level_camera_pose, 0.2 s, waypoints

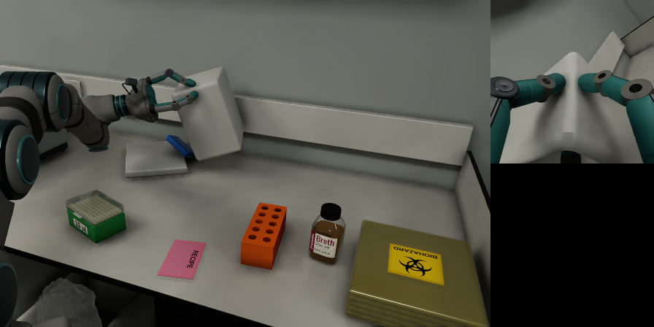R -139 296 1110, 97 -21 11, 23 94 -26, 22, tips 0 -19 177, 16 9 178, -22 9 178. Camera 569, 1 42 91, 100 -3 0
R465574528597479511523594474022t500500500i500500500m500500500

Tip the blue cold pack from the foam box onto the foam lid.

R462574528596474511528592474006t499519489i476493486m529481479
